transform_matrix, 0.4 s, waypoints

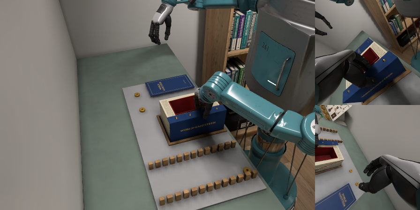R 491 -244 298, 0 0 -100, 90 43 0, 33, tips 15 23 124, 23 71 126, 7 71 126. L 429 56 124, 1 -3 -100, 1 100 -3, 30, tips 15 -24 125, 23 -68 125, 7 -68 125. Base. Camera 756 698 748, -18 -75 -64, -96 28 -5
right matrix: -0.435 0.900 0.000 0.491 0.900 0.435 -0.003 -0.244 -0.003 -0.002 -1.000 0.298; gripper: 0.033; thumb: 0.015 0.023 0.124; index: 0.023 0.071 0.126; middle: 0.007 0.071 0.126
left matrix: -1.000 0.005 0.010 0.429 0.005 1.000 -0.030 0.056 -0.010 -0.029 -1.000 0.124; gripper: 0.030; thumb: 0.015 -0.024 0.125; index: 0.023 -0.068 0.125; middle: 0.007 -0.068 0.125
base: 0.000 0.000 0.000

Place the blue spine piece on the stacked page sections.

right matrix: -0.532 0.847 0.000 0.552 0.847 0.532 0.002 -0.260 0.002 0.001 -1.000 0.235; gripper: 0.041; thumb: 0.015 0.019 0.124; index: 0.023 0.074 0.126; middle: 0.007 0.075 0.126
left matrix: -1.000 0.005 0.011 0.430 0.005 1.000 -0.029 0.056 -0.011 -0.029 -1.000 0.122; gripper: 0.031; thumb: 0.015 -0.023 0.124; index: 0.024 -0.070 0.125; middle: 0.007 -0.070 0.125
